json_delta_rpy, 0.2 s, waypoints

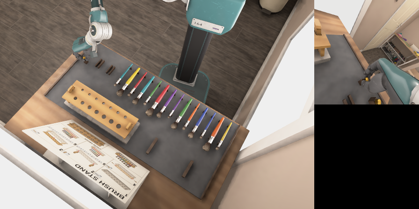R 318 -493 52, 2 0 -100, 26 -97 1, 4, tips 16 37 124, 23 52 124, 7 59 125, -10 40 61, -21 39 55. Base. Camera 849 -14 1083, -37 -7 -92, -31 95 6

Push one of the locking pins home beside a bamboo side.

{"arm": {"position": {"x": 0.6, "y": 0.0, "z": 1.4}, "grip": 0.00, "thumb": {"thumb_x": 0.0, "thumb_y": 9.0, "thumb_z": -3.0}, "index": {"index_x": -0.5, "index_y": -1.7, "index_z": -0.7}, "middle": {"middle_x": -0.4, "middle_y": -6.9, "middle_z": -2.4}, "ring": {"ring_x": -0.1, "ring_y": 0.1, "ring_z": -2.2}, "little": {"little_x": 0.7, "little_y": 0.0, "little_z": -0.7}}}
